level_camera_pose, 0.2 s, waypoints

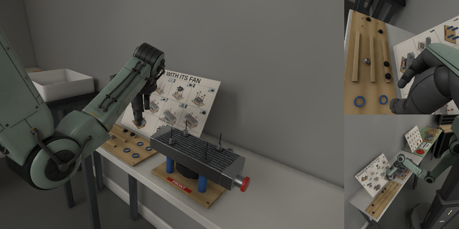R -112 324 712, 0 100 -1, -28 1 96, 12, tips 20 34 148, 21 79 150, 8 52 90, -14 48 79. Base. Camera 445, 1 39 92, 100 -4 0
R472581428500600499472501596012t500500500i500500500m500500500r500500500 B500500500

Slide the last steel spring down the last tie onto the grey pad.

R463587434500600500458500591012t500499501r500500499
